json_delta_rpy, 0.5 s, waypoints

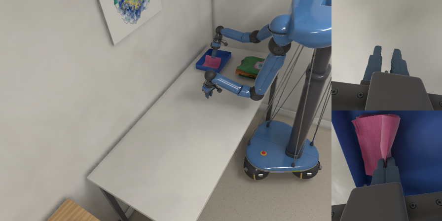R 693 -193 875, 9 43 -90, 6 -90 -42, 4. L 500 267 863, 18 -17 -97, -37 -92 9, 20. Base. Camera -203 1509 2086, 50 -54 -68, -81 -56 -16

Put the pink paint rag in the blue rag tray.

{"right": {"position": {"x": 0.5, "y": -19.9, "z": -18.5}, "rotation": {"roll": 0.1, "pitch": 0.0, "yaw": 0.0}, "grip": 0.00}, "left": {"position": {"x": 0.0, "y": 0.0, "z": 0.7}, "rotation": {"roll": -0.3, "pitch": 0.4, "yaw": 0.0}}, "base": {"forward": 0.0, "left": 0.2, "turn_left": 0.0}}
